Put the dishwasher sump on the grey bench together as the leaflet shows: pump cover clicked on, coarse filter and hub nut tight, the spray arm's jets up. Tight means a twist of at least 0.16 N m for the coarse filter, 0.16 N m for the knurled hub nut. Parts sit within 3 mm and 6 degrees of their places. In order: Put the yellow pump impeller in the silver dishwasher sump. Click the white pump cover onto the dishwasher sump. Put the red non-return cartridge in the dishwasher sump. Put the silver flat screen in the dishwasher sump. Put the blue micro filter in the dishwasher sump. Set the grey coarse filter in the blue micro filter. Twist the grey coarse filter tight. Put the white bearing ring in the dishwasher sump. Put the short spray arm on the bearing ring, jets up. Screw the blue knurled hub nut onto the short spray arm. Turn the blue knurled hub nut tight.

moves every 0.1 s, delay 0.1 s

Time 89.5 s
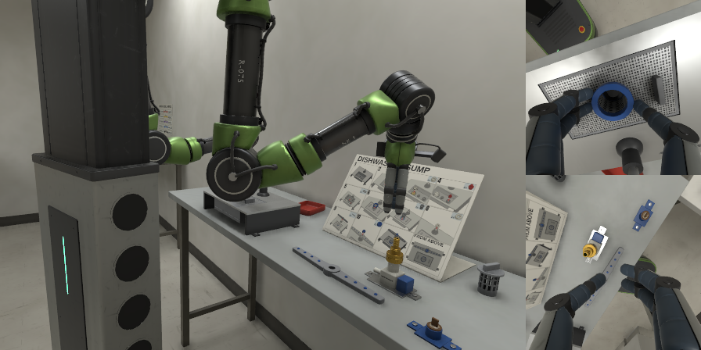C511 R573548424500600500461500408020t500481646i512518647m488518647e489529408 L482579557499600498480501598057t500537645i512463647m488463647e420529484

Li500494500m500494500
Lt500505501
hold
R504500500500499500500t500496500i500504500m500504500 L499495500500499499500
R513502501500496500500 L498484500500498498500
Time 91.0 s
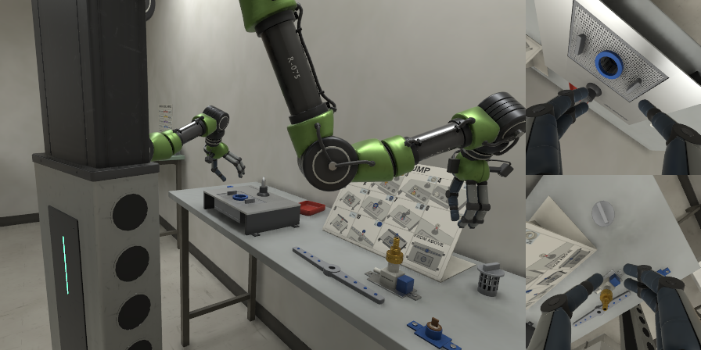C511 R620557430499600500506500400028t500477646i512522647m488522647e538521409 L472563564553581525417544534070t500544646i512457647m488457647e409530474

R559533507500483499500 L486500512488445471500
R545539505500487499500 L485500513488445473500
R529540503500491499500 L483500515487444474500
R514536501 L481500516486444475500
R505527500 L480499516485443476500
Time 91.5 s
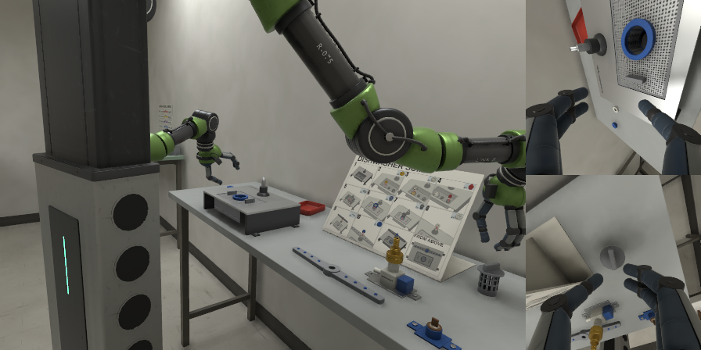C511 R638572433499600500524500403028t500477646i512522647m488522647e557508411 L467562570550566556442573465070t500544646i512457647m488457647e407530471

R500516500 L478498515484443477500
L476497514483443479500
L474497511483443480500
L473496509482443481500
L473495505481443481500
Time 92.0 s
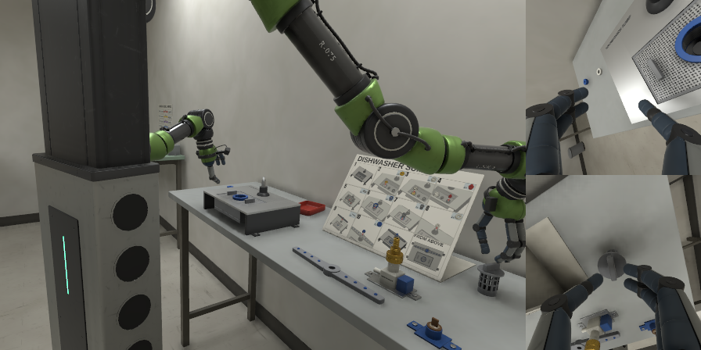C511 R639577433499600500524500403028t500477646i512522647m488522647e558507411 L457561576518570569511568428070t500544646i512457647m488457647e409530474

L474494502480443481500
L474494498479443482500
L476493495478444482500
L477492492477444482500
L479491490476445482500
